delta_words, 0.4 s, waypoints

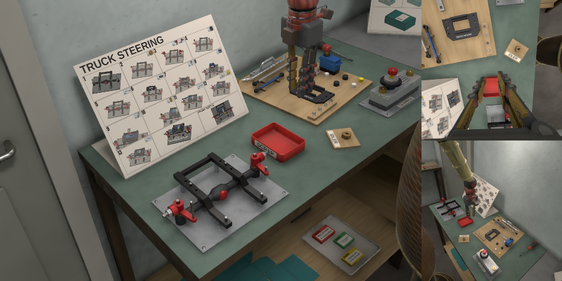R 183 590 980, 1 100 0, 60 0 -80, 30. Base. Camera 1621, -4 61 79, 100 7 0

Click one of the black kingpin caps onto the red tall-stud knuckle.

R right 88 away 123 cw 1 B500500500
